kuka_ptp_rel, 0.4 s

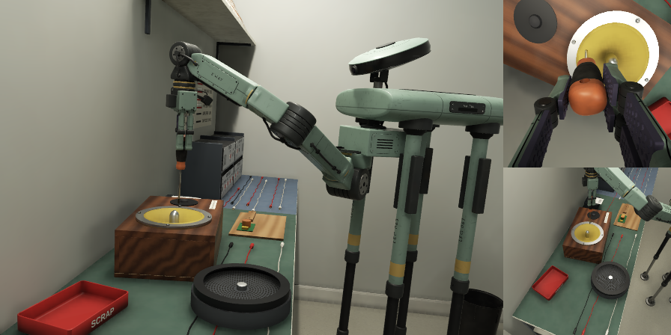R joints -39 118 72 68 68 115 128, 760 -2 333, 0 -1 -100, -23 97 -1, 31. Torso joints 611. Base. Camera 865 1229 462, -25 -96 -15, -97 24 7

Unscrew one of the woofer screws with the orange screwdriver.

PTP_REL {A1 0.66, A2 -0.02, A3 0.14, A4 0.47, A5 -0.24, A6 -0.05, A7 -0.76}
GRIP(0.0)
